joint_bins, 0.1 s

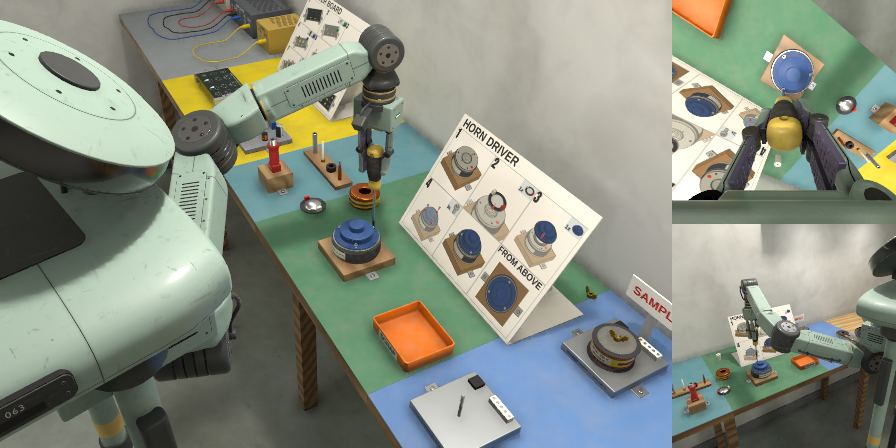R joints -59 108 75 77 75 108 139, 756 170 237, 0 0 -100, -31 95 0, 31. Torso joints 618. Base. Camera -5 -594 924, 51 60 -62, 76 -65 0

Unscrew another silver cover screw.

127 129 130 130 127 126 106 0 128 128 128 128
